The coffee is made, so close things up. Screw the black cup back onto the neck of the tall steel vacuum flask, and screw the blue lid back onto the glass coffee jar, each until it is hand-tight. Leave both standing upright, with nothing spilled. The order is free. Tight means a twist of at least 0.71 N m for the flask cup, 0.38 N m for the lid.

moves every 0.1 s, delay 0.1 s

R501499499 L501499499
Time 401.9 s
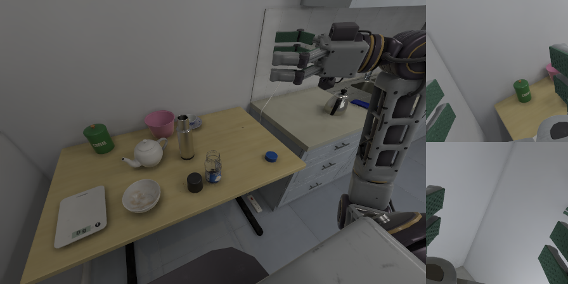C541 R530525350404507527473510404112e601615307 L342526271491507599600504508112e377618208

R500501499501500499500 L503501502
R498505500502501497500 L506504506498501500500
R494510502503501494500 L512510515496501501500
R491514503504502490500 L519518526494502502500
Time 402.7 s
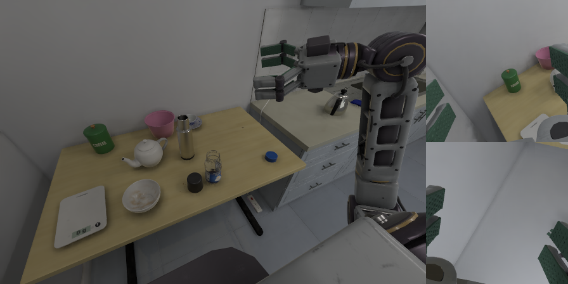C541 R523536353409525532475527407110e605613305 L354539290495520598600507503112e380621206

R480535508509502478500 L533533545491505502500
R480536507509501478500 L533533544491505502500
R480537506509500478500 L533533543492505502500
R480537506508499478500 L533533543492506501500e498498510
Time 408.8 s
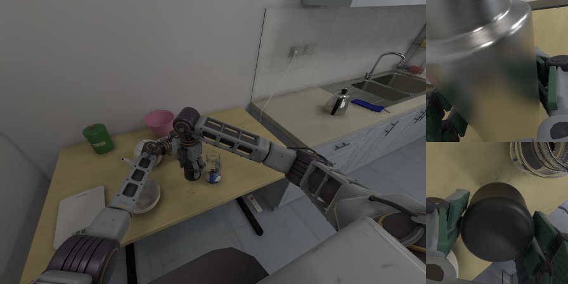C541 R476634368499600501577501436071e570600334 L463641422551530580584500446073e431609275

R494433507499497499500
R494434513500496500500
R493441524500495500500
R493450536500494500500e477459516
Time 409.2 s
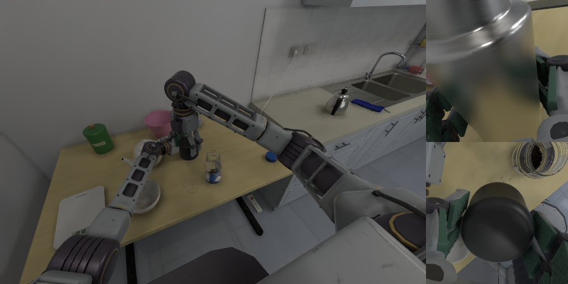C541 R474607373500600500580500441071e563589340 L463641422551530580584500446073e431609275

R492464545501494499500e476463512
R492477550502495500500e476466509
R492488547501495500500e478465507
R494493544501496500500e481463505
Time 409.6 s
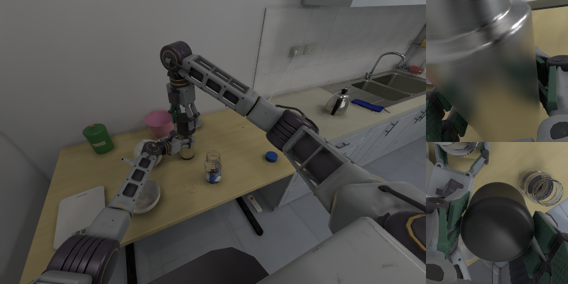C541 R471594392501600499585499447071e553574345 L463641422551530580584500446073e432609275

R495497542502497501500e477470503
R496499538502497501500
R496500532
R495499527502498500500
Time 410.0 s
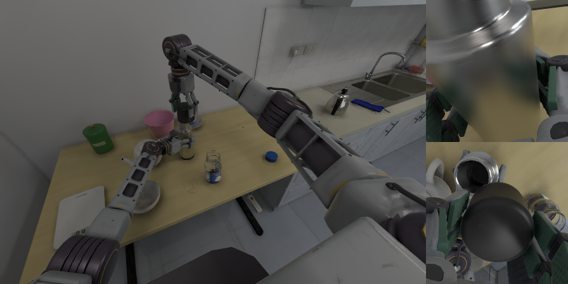C541 R469593410500600499588499452071e544561347 L463641422551531580584500446073e431609275

R495499525502498500500
R497500521501498500500
R498501517501498500500
R499500509
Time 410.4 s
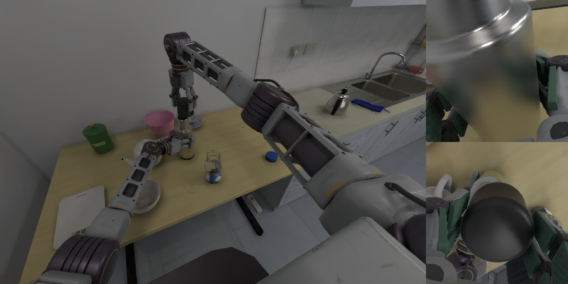C541 R467593421500600499589500454071e533554344 L463641422551530580584500446073e432609275

hold
hold
hold
hold
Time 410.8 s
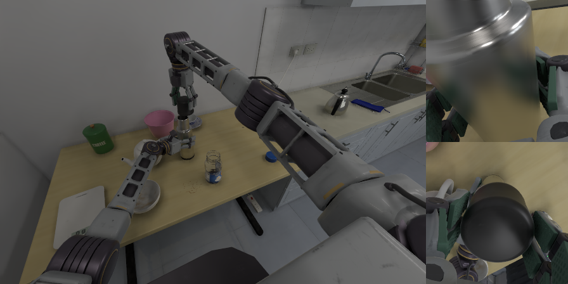C541 R467593423500600500589500455071e528552343 L463641422551530580584500446073e432609275

hold
R501499495
R501499494
R502499494
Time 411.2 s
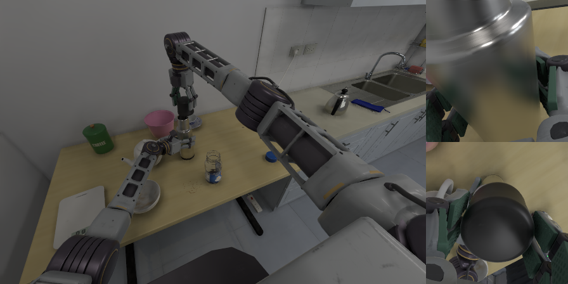C541 R467594422500600500589500455071e529553343 L463641422551530580584500446073e432609275

hold
hold
hold
R496500495
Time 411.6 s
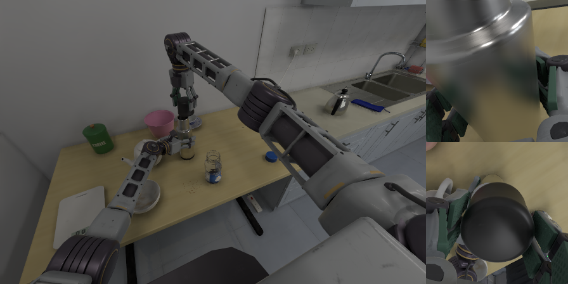C541 R467594422500600500589500455071e530553344 L463641422551530580584500446073e431609275

R492503492
R489507490
R489509490
R493509493
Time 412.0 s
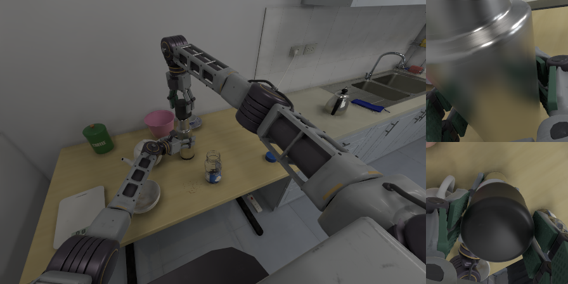C541 R464596420500600500589500455071e529554343 L463641422551530580584500446073e432609275

R498507495
R501506497
R502504497
R501505497
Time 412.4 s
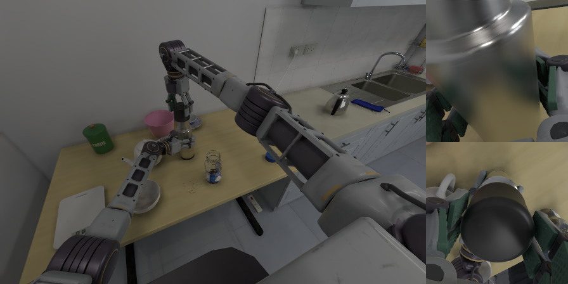C541 R462599419500600500589500455071e528556343 L463641422551530580584500446073e431609275

hold
hold
R501501498
R502499498
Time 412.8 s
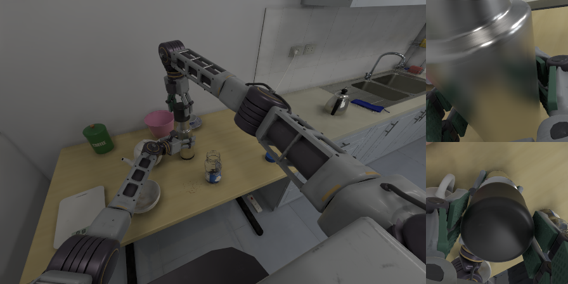C541 R462599419501600500589500455071e528556343 L463641422551530580584500446073e432609275

hold
hold
R502502497 L499497497500500500500
R502504497
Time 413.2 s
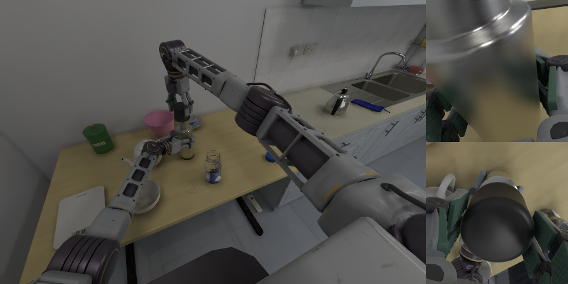C541 R462599419500600500589500455071e528556343 L463641422551530580584500446073e432609275

hold
hold
R501505498
hold
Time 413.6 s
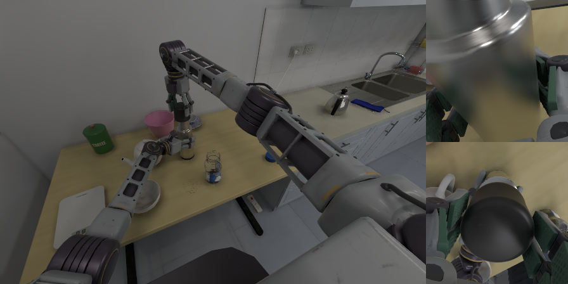C541 R463599419500600500589500455071e528556344 L463641422551531580584501446073e432609275

R501504497
R502501497
R502498498
R503498498
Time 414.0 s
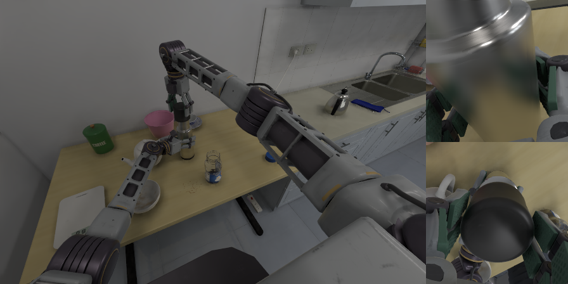C541 R463599419500600500589500455071e529556344 L463641422551530580584500446073e432609275

hold
R501501496
R501503496
hold
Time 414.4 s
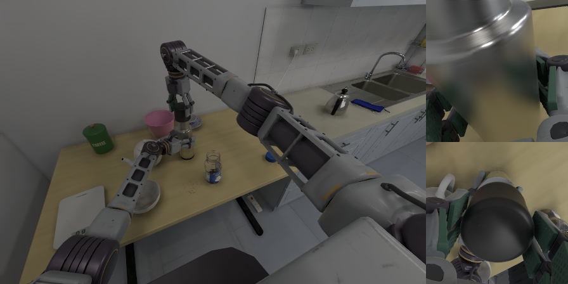C541 R463600419499600500589500455071e529557344 L463641422551531580584500446073e431609275

R501500497
hold
hold
R500507497
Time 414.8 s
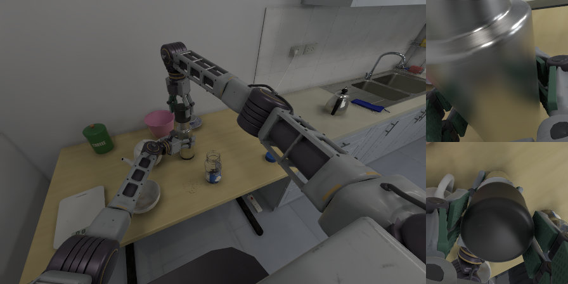C541 R463601419499600500589500455071e530557344 L463641422551531580584500446073e431609275

R500516497
R501520497
R501517497
R501514497
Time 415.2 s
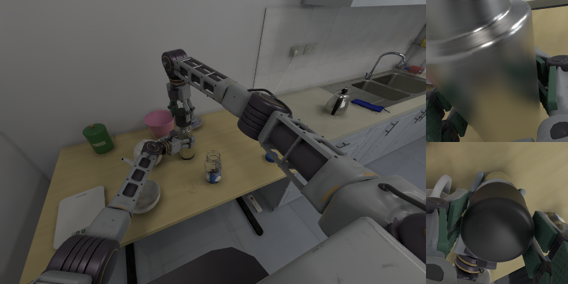C541 R463607419499600500589500455071e530560344 L463641422551531580584500446073e431609275

R501511497
R501507497
R501504497500502499500
R501503497500512499500
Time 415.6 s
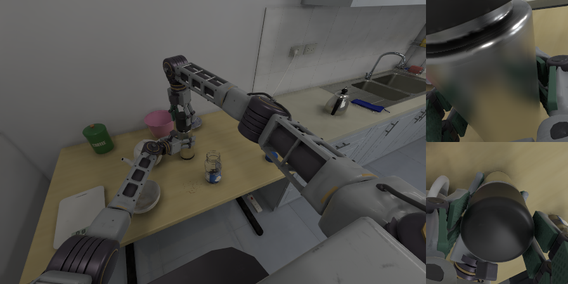C541 R463611419499600500589501454071e531562344 L463641422551531580584500446073e431609275

R501503497500523499500
R502503497500533500500e490506497
R502503497500540500500 Le503494504
R502503497500543500500
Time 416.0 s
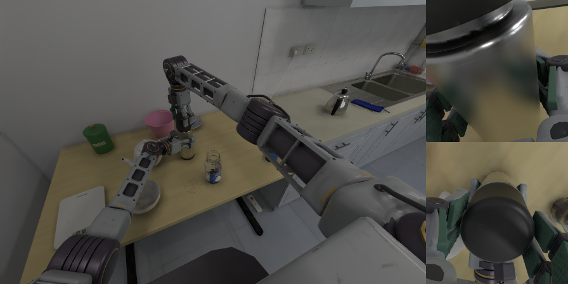C541 R463612420499600500567501426071e530564343 L464642422551531580584500446073e432609275

R501503497500543500500
R501503497500543500500
R501502497499543500500
R502502497499543500500
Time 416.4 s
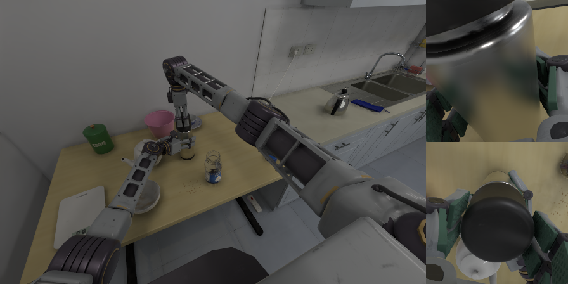C541 R463612420500600500511500401071e529565343 L463641422551530580584501446073e432609275

R502502496499543500500 L499497498
R502502496500543500500
R501502496499543500500
R501502497499543501500
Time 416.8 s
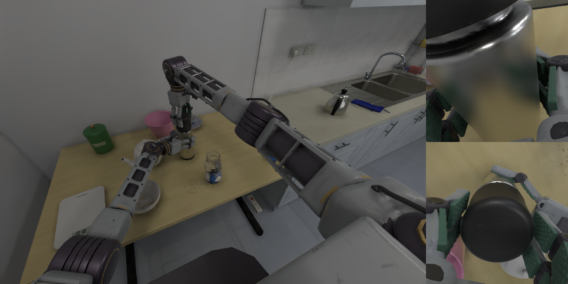C541 R463612420500600501451501413071e529566343 L464641422551531580584501446073e432609275

R501502496499542501500
R501502496499543501500
R501502496499543501500
R501502496499543501500
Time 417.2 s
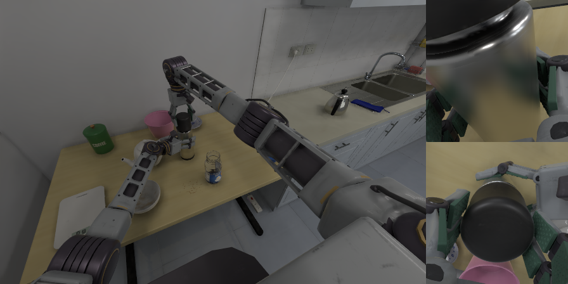C541 R463612420500600500410500457071e529566343 L463641422551531580584501446073e432609275

R500502496500543501500
R500502496500543501500
R500502497500542501500
R500502497500543501500
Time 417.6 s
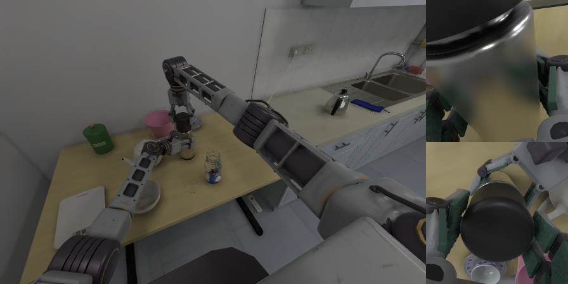C541 R463612420501600500402501517071e528567343 L463641422551531580584501446073e432609275

R500501497500543501500e491503497
R500501497500543501500
R500501497500543501500
R500501497501543501500
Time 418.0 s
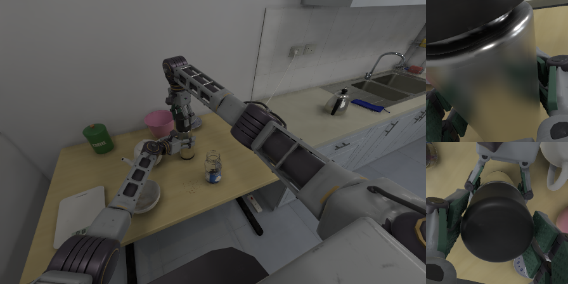C541 R463612420501600499430501571071e527567342 L463641422551531580584500446073e432609275

R500501497501543501500
R500501497501543501500
R500501498501543501500
R500501498501542501500
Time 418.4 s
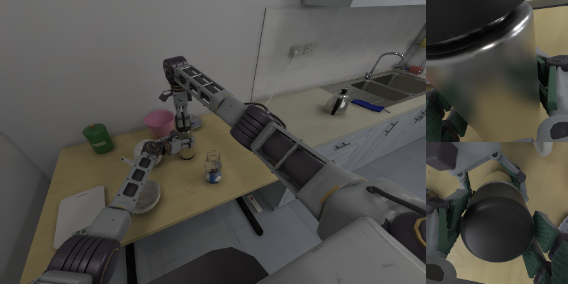C541 R463612419500600499485501599071e526568342 L463641422551531580584500446073e432609275

R500501498501541501500
R500500497501539501500
R500500497501529500514
R500500498501515500500
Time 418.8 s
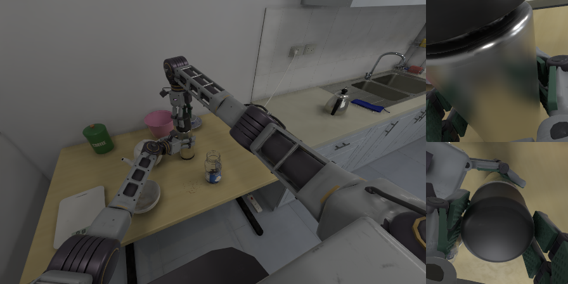C541 R463613419500600499540501592072e526569341 L463641422551531580584500446073e432609275

hold
R500498497
R500498496501490500500
R500498496501472500500e499491502
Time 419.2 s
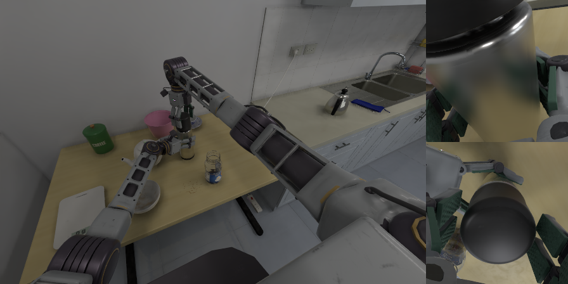C541 R463613419500600499546500589086e526570341 L463641422551531580584500446073e432609275

R499498496501459500500e501483504
R501498497500456499500e501478503 Le501494504
R501498497500457499500e500478502
R502499497500458500500e499482502
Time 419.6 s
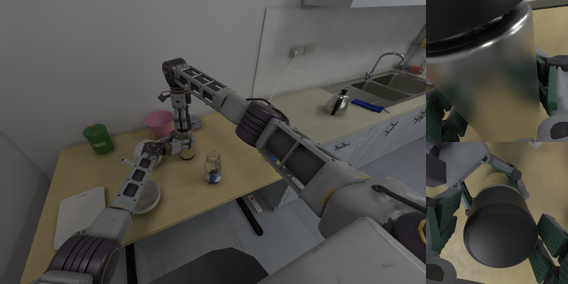C541 R463614419501600500490500599086e530566343 L463641422551531580584500446073e432608275

R500497497500458500500 Le501495504
R501497498500458500500
R500500497499458500500
R500497497500459500500
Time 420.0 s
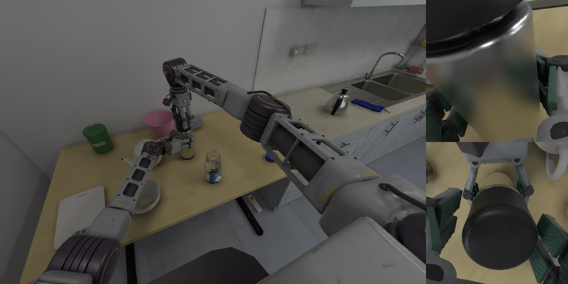C541 R463613419500600500434500575086e532561344 L463641422551531580584500446073e432608275

R500498496500466500500
R501498497500482500500
hold
hold
